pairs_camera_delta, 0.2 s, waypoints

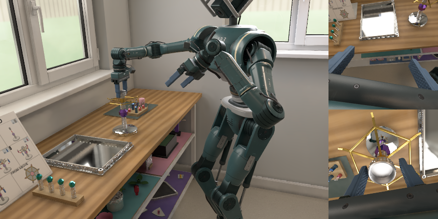R -223 -83 1592, 3 94 33, -37 31 -87, 62. L 49 -102 1204, -67 59 45, 54 -3 84, 110. Base. Camera 660, -3 -94 -33

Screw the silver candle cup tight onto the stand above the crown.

R: position x=+0 y=+0 z=+0 rotation rx=-0.9 ry=-25.5 rz=-8.9 | L: position x=+0 y=+0 z=+0 | base forward=+0 left=+0 turn_left=+0.0
